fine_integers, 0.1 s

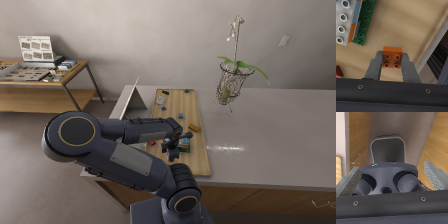R 367 -78 446, 0 0 -100, 0 -100 0, 110. L 79 383 60, 0 0 -100, -1 -100 0, 30. Base. Head 76 44. Camera -10 80 679, 17 70 -70, 97 -24 0
36716,-7848,44571,31409,0,-19,11000,7935,38341,6029,-31396,96,42,3039,0,0,0,13260,7689

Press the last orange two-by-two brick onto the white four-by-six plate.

36731,-7822,44565,31413,2,-15,11000,9210,41782,9487,-31387,918,43,139,-5,-5,-2,13255,7688
